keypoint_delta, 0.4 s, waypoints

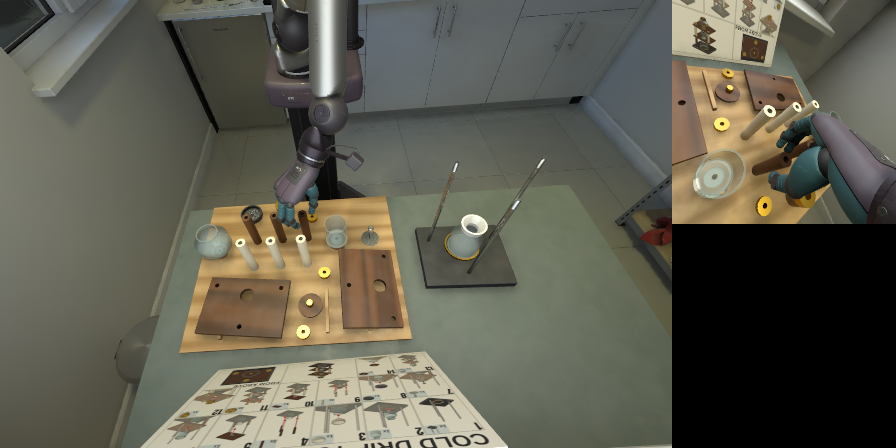R -107 556 418, 0 100 0, -73 0 -68, 34, tips 15 21 125, 24 71 126, 7 71 125, -10 41 66, -21 40 59. Base. Camera 662, -4 82 58, 100 5 0

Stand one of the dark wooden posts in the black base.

R500506501497501497504501503t500501500i500501500m500501500r500499500l500499500
